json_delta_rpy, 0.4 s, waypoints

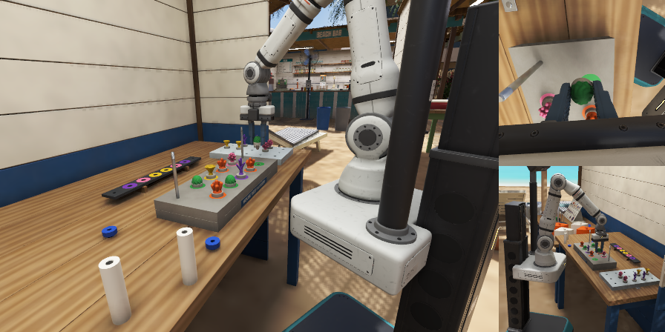R 417 98 127, 1 0 -100, -87 -50 -1, 29. Base. Camera -263 633 314, 77 -56 -31, -59 -80 -2

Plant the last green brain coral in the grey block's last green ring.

{"arm": {"position": {"x": -23.9, "y": 15.8, "z": -0.8}, "rotation": {"roll": 0.2, "pitch": 0.3, "yaw": 0.0}, "grip": 0.24}, "base": {"forward": -0.3, "left": 0.0, "turn_left": 0.0}}
